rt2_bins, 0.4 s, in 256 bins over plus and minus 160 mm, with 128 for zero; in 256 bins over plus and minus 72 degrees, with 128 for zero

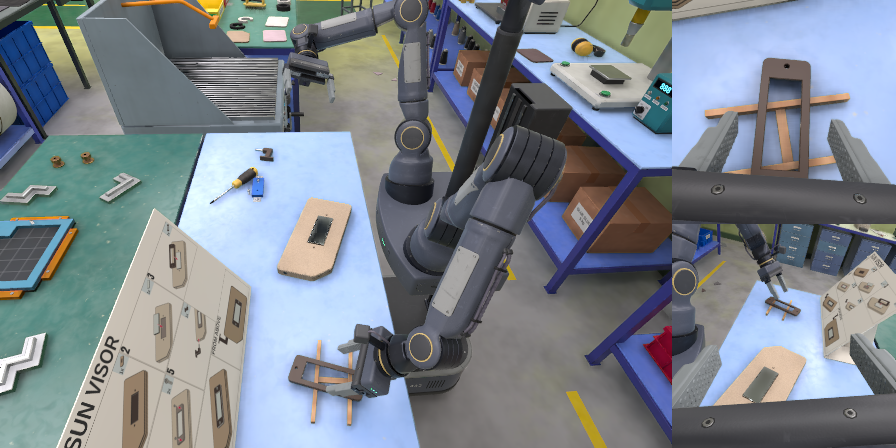R 382 -154 344, -5 96 -27, 95 13 28, 110. L 354 480 73, 63 -23 -75, -34 -94 0, 76. Camera 415 802 787, -9 -71 -70, -100 9 4

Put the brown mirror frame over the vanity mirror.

0 128 128 128 128 128 128 0 143 121 105 128 128 128 78
